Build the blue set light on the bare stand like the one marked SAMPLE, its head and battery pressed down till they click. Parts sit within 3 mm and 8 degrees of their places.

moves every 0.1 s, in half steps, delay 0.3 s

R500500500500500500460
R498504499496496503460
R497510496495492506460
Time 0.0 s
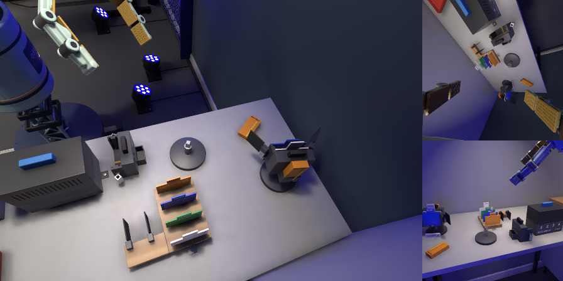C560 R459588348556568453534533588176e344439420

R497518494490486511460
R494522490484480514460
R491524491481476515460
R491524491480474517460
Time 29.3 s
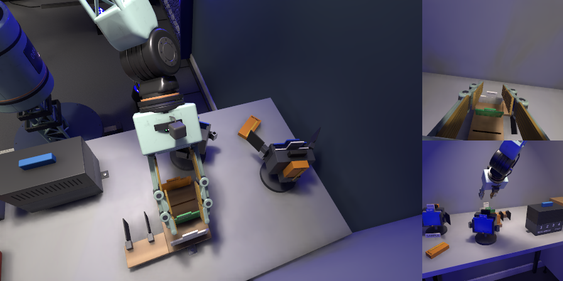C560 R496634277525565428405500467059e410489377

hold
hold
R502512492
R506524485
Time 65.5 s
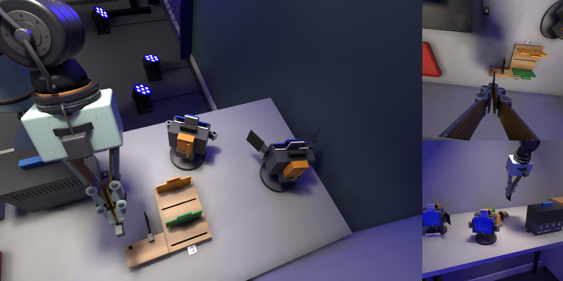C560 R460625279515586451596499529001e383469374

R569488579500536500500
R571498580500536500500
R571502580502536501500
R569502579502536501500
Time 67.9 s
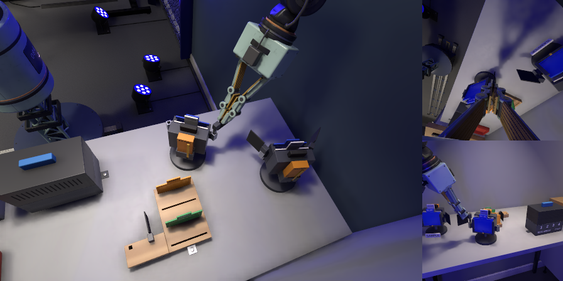C560 R520636349465588468568500427001e443518404

R500510500
R502508501
hold
hold
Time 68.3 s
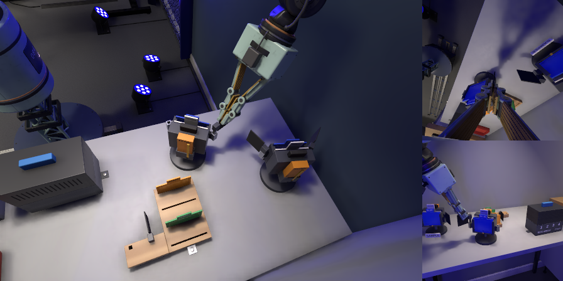C560 R520637349465588468568500426001e444519404

hold
R500510500
R500520500
R500522500
R500518500
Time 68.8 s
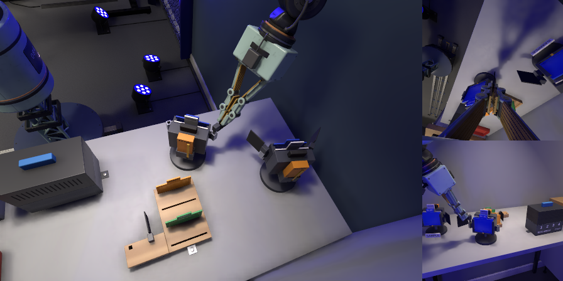C560 R521638349465588468568500426001e444520404

hold
R500502500
R500500500501500498500
hold
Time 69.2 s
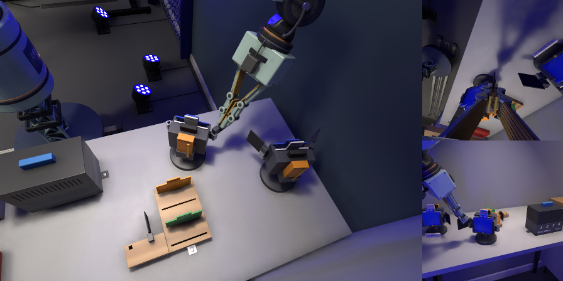C560 R521642349465588468567500426001e445522403

hold
R500500500500500500512
hold
hold
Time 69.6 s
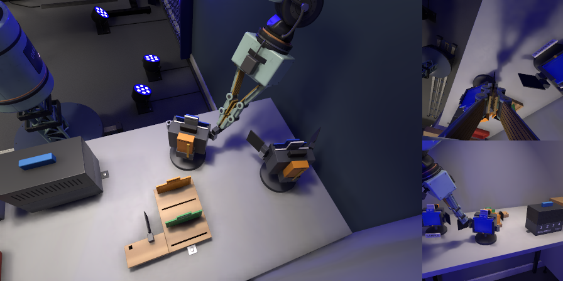C560 R521643349465588468567500426001e445521403

hold
hold
hold
R502498501
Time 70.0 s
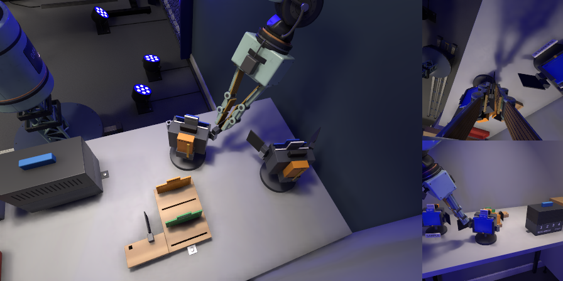C560 R521643349466588468567500426018e445521403

R504482505
R507460508
R507432508499498502500
R504420500499494502500
R481440472495484504500
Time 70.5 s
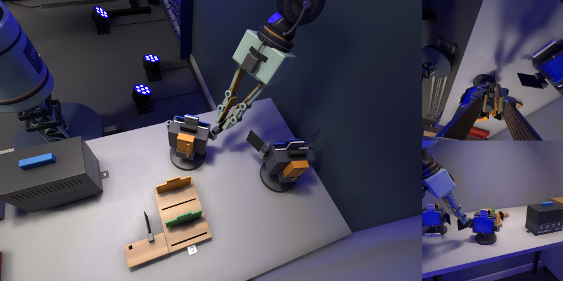C560 R521640349466588468568500426018e445521404

R454470442491472509500
R442492429490466511500
R442494429489464508500
R442494429487464507500
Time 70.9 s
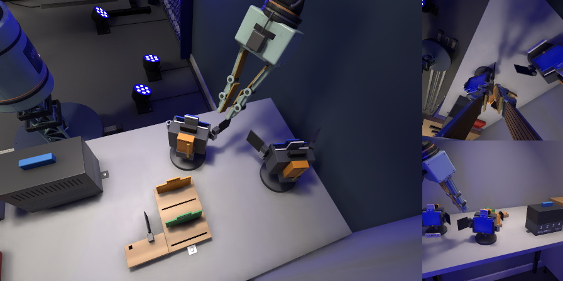C560 R521627348467587465572499431018e441513405

R442496429487464507504
R442498429486466506500
R442498429487466504500
R442500429487464504500
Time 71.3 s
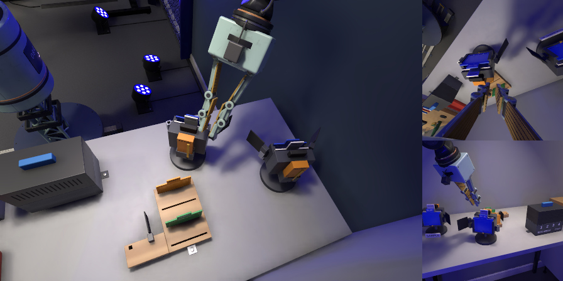C560 R506625331474581448589500455018e431500404

R442500429487464504500
R443500432486466502500
R443500432487466500500
R447504434488468501500
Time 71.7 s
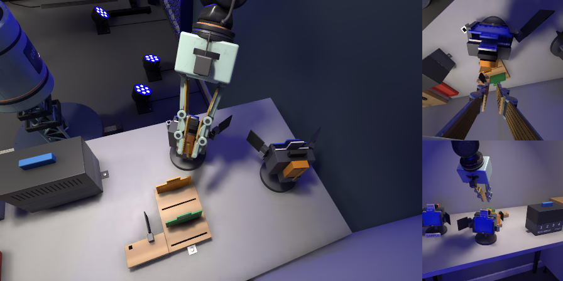C560 R494625315487575435598500480022e420488401

R448510439488470501500
R454518445489472499500
R458524451489476499500
R463532454491478500500
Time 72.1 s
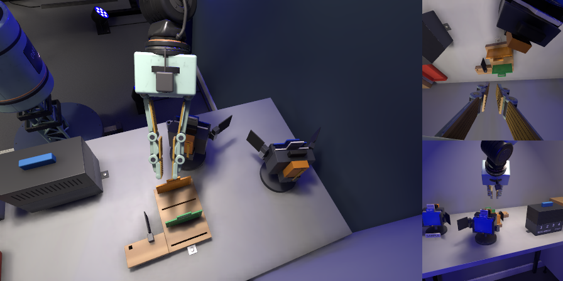C560 R482625300504568427600500505022e409479395

R466548457492478498500
R467562460492480498500
R475580471494484499500
R483590480496490498500
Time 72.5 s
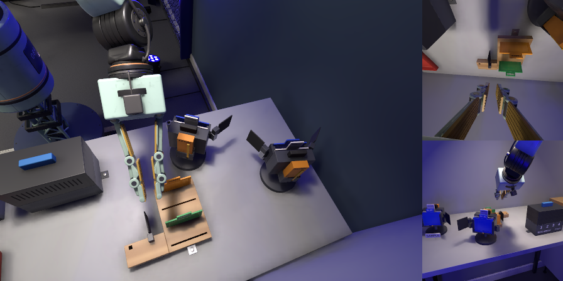C560 R473631290518562424597500523022e404478386

R490580488498494499500
R497560496
R499530502
R500512500
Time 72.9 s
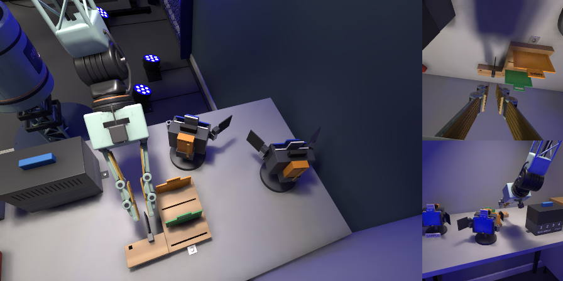C560 R468649284527560424594500533022e407488374

hold
hold
R502516492
R507532483
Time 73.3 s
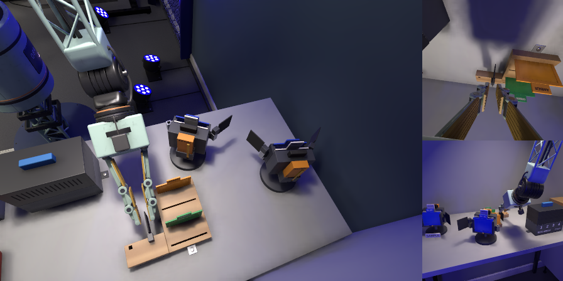C560 R468655284528559424594500534022e411494370

R508544480
R505536482
R503522490
hold
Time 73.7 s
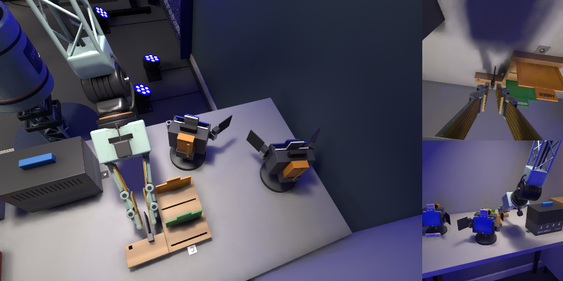C560 R469659282527560424594500534022e413497368

hold
R500500500500500500478
hold
hold
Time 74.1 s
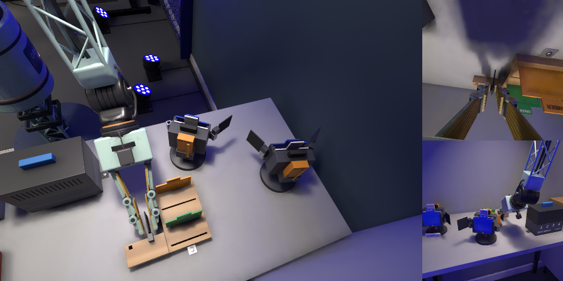C560 R469664280527559424594500534022e415502365

hold
hold
hold
R500496500
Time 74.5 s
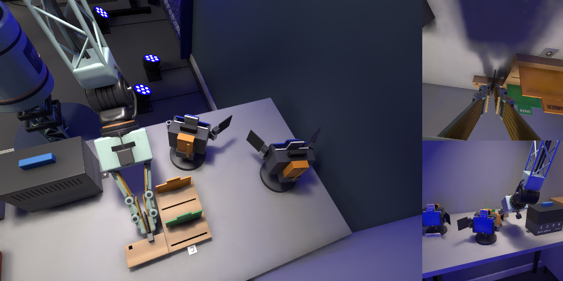C560 R469664280527559424594500534004e415502365

R499482502
R499468502
R498460504
R499460502
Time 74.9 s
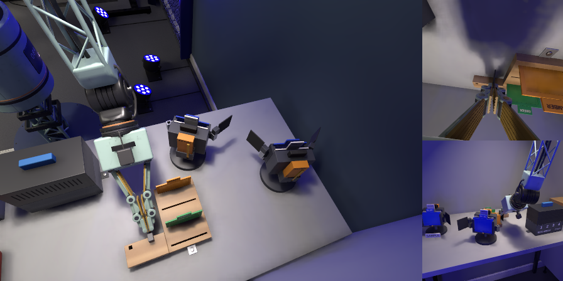C560 R469663280527559424594500534002e415502365

R499476502
hold
R503500499
hold
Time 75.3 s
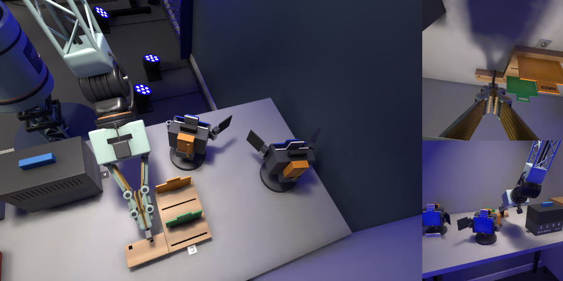C560 R469655280527559424594500534002e411495368

R500500500
hold
R500490500
R500470500
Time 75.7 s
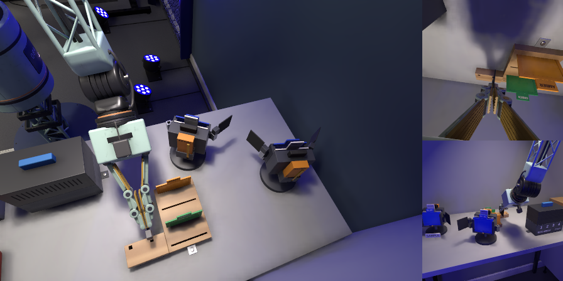C560 R469655280527559424594500534002e411495368

R500446500
R500420500
R499404502
R499396502
R501406519
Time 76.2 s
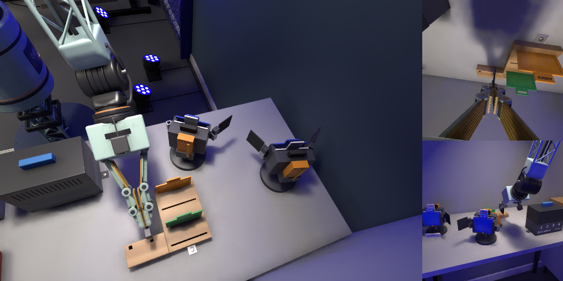C560 R469649280528559424594500534002e408490370

R502424548502500501500
R505448577
R507478594
R507498603502498501500
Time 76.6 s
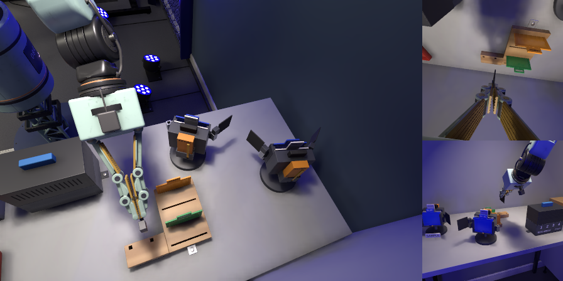C560 R469630281527560425594500534002e396475379

R506506605
R505504607504498502500
R507504607
R505504607505500503500
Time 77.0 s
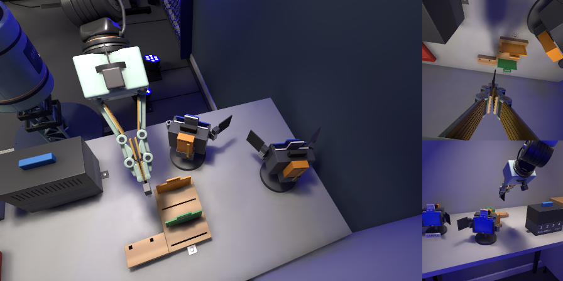C560 R471621301528560425594500535002e394468392

R506504605
R505502607504498502500
R505502607504498502500
R506506605505498503500
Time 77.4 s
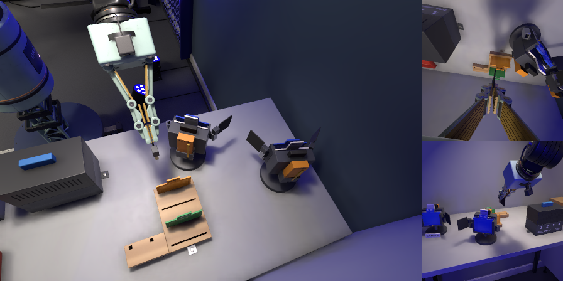C560 R472621324529561427593499536002e395465406

R506510605
R507528587504498502500
R504560556
R504576522
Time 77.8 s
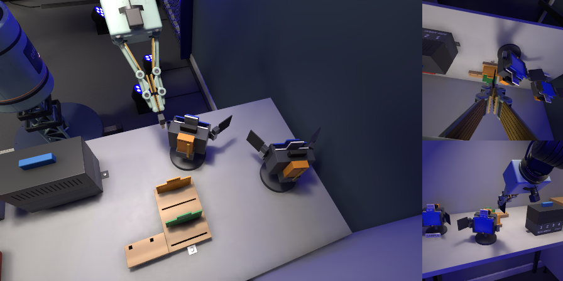C560 R473621347530563428593499538002e396462419

R504564502
R502538496
R502516496
R500504500502500501500
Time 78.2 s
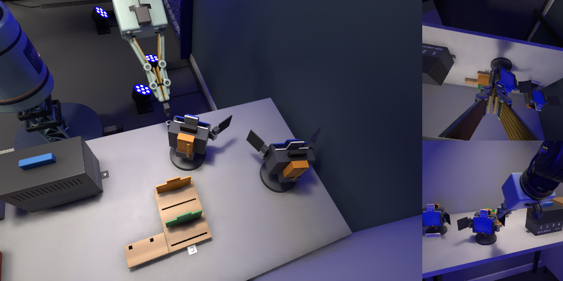C560 R474631360529564429592500538002e405468426

R500500500
hold
R498502499
R500506500
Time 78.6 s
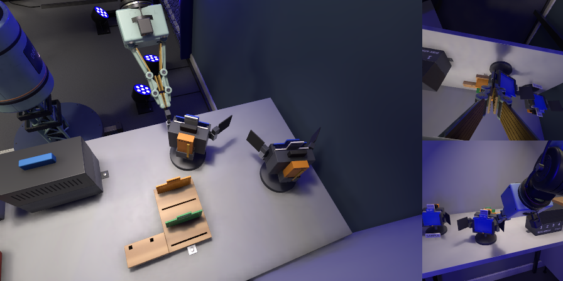C560 R475636359530564429592500538002e409471425

R500508500
R500510500
hold
R500504500
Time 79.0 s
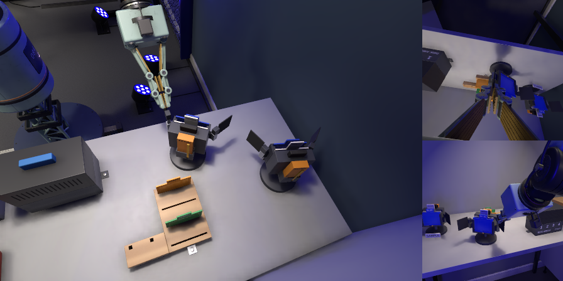C560 R475637359529564429592500538002e409472425

hold
hold
hold
R500510500
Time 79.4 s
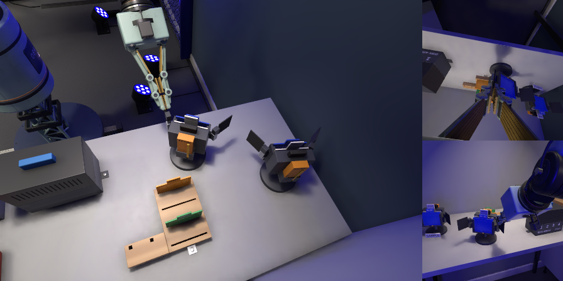C560 R475638359529564429592500538002e410473425

R500518500
R500522500
R500516500
R500510500
hold
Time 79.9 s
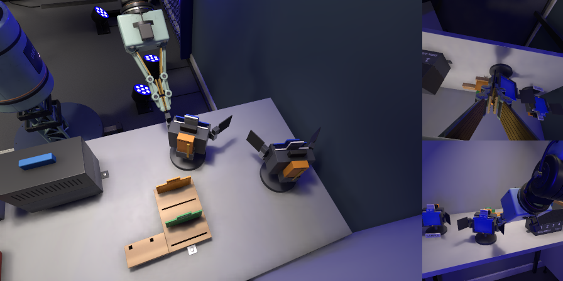C560 R475641359529564429592500538002e412474424

hold
hold
R501500498502500501512
hold
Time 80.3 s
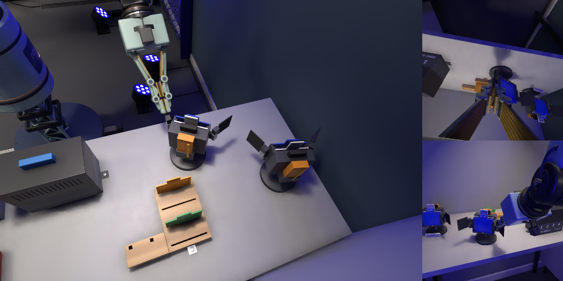C560 R475643359529564429592500538002e414476424

R500502500500500500500
hold
hold
hold
R498490504
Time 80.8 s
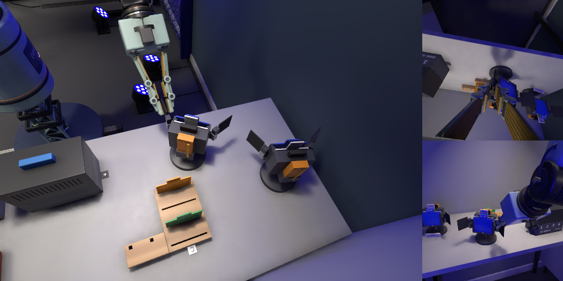C560 R475643359529565430592500538018e414476424

R495476513
R488458528
R483440541
R478428551500500500540
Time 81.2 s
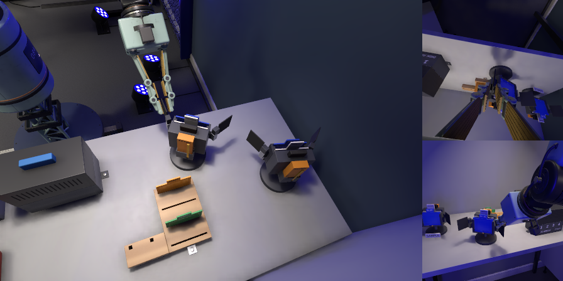C560 R474642360529565430592500538018e413475424

R475424557500500500540
R476426560499500502540
R476430560499502502540
R479440550499502502540
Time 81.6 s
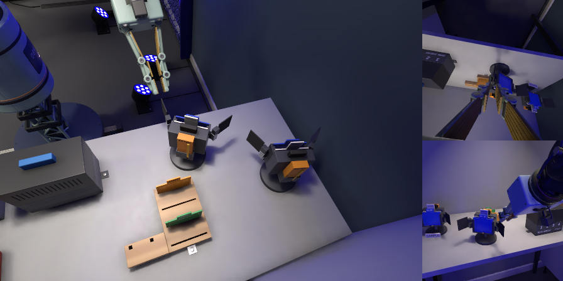C560 R470628369530564430592499539018e403466431

R484456535502502501534
R492474520
R498490508
hold
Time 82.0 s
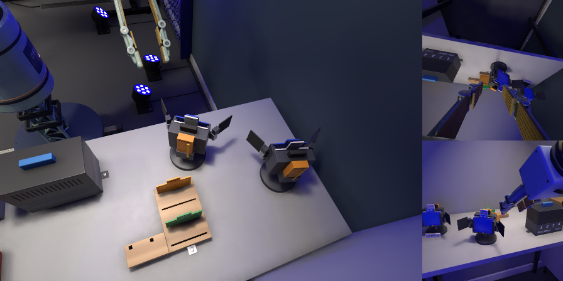C560 R466615380530564429592500539061e387455440

R500500500
hold
hold
hold
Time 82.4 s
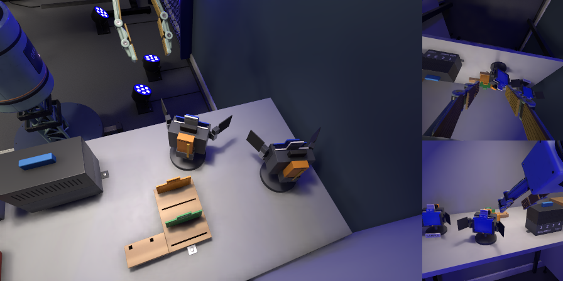C560 R465612383530565430592500539080e383453441

hold
hold
hold
hold
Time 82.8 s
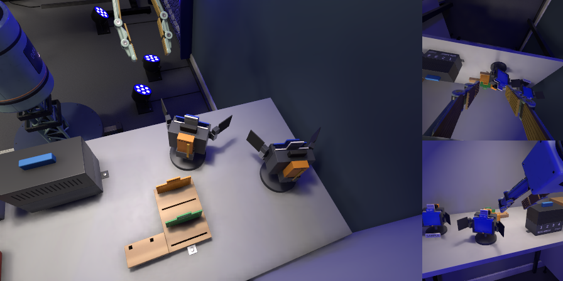C560 R465612383530565430592500539080e383453441

hold
hold
hold
hold
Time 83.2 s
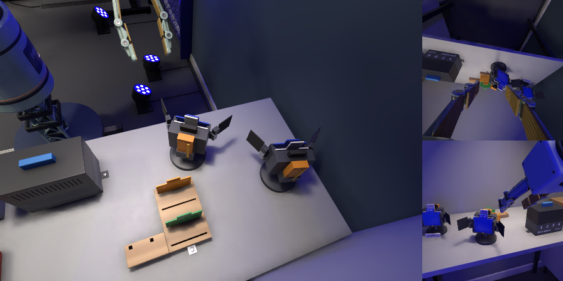C560 R465612383530565430592500539080e383453441

done
